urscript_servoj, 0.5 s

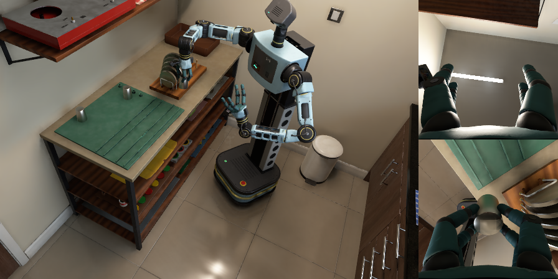R joints 84 54 -74 101 -92 101 -43, 481 -243 1058, 0 0 -100, 0 -100 0, 28, tips 19 -22 131, 19 22 131, -19 22 131, -19 -22 130. L joints 16 51 -48 112 37 69 -71, 410 133 1190, 23 -45 86, 90 43 -2, 112, tips 19 66 131, 19 -66 131, -19 -66 131, -19 66 131. Torso joints 747. Base. Camera 1227 1087 2128, -42 -56 -72, -85 51 10
servoj([1.4579, 0.9366, -1.2995, 1.7661, -1.6058, 1.7585, -0.7539]) # right
rq_move(191) # right
set_thumb([0.019, -0.022, 0.131]) # right
set_index([0.019, 0.022, 0.131]) # right
set_middle([-0.019, 0.022, 0.131]) # right
set_ring([-0.019, -0.022, 0.130]) # right
servoj([0.2761, 0.8939, -0.8463, 1.9493, 0.6402, 1.1964, -1.2442]) # left
rq_move(0) # left
set_thumb([0.019, 0.066, 0.131]) # left
set_index([0.019, -0.066, 0.131]) # left
set_middle([-0.019, -0.066, 0.131]) # left
set_ring([-0.019, 0.066, 0.131]) # left
set_torso([0.747])
set_base([0.000, 0.000, 0.0000])

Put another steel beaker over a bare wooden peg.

servoj([1.4580, 0.9338, -1.3002, 1.7609, -1.6063, 1.7588, -0.7562]) # right
rq_move(225) # right
set_thumb([0.019, -0.012, 0.127]) # right
set_index([0.020, 0.006, 0.126]) # right
set_middle([-0.018, 0.005, 0.126]) # right
set_ring([-0.018, -0.007, 0.126]) # right
servoj([0.2782, 0.8920, -0.8469, 1.9455, 0.6400, 1.1962, -1.2421]) # left
set_base([-0.092, -0.033, -0.0220])
